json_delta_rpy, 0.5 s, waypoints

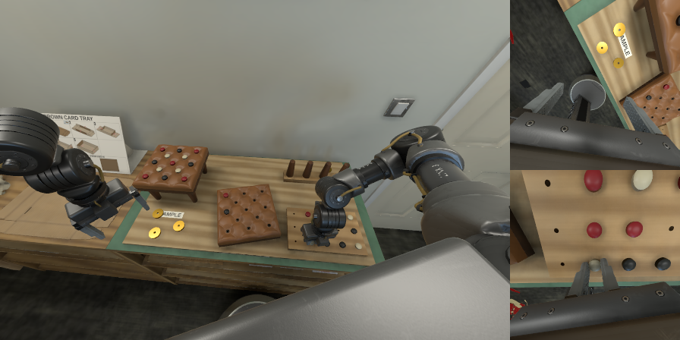R 302 -302 49, 0 0 -100, -15 -99 0, 22. L 440 271 284, 0 0 -100, 48 -88 0, 110. Base. Head -16 49. Camera 125 -22 747, 63 -18 -75, -27 -96 0

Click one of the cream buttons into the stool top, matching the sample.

{"right": {"position": {"x": 35.6, "y": 37.0, "z": 49.4}, "rotation": {"roll": -0.2, "pitch": 0.2, "yaw": -0.1}, "grip": 0.00}, "left": {"position": {"x": -0.2, "y": 0.3, "z": 0.0}}, "base": {"forward": -0.2, "left": 0.0, "turn_left": 0.0}}
